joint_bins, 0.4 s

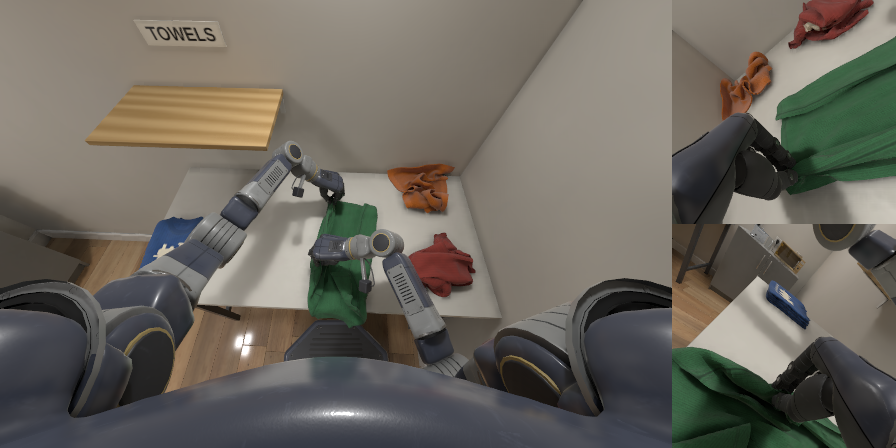R joints -18 -4 -2 97 51 -68 -71, 340 52 47, 6 31 -95, 15 94 32, 0, tips 13 36 125, 21 50 125, 4 52 126, -13 47 122, -28 49 110. L joints 6 51 -45 38 75 -70 -80, 570 7 45, 0 -7 -100, -2 100 -7, 0, tips 15 -35 125, 21 -49 125, 4 -51 126, -12 -47 122, -28 -49 109. Torso joints 631. Base. Head 0 60. Camera 100 0 695, 50 0 -87, 0 -100 0

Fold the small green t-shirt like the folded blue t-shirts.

137 118 138 120 156 126 95 0 128 128 128 128 128 128 128 128 128 128 128 128 128 128 128 114 132 131 110 133 132 118 0 128 128 128 128 128 128 128 128 128 128 128 128 128 128 128 127 128 128 128 128 128
